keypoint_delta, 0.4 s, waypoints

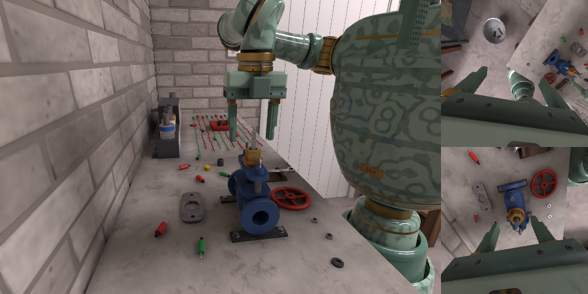R 63 138 444, -1 100 0, 99 1 15, 66. L 198 -22 174, 0 100 0, -48 0 87, 110. Base. Camera 334, 0 35 94, 100 0 0

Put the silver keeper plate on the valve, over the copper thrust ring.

R442474514500500500500500500 L500500500 B500500500
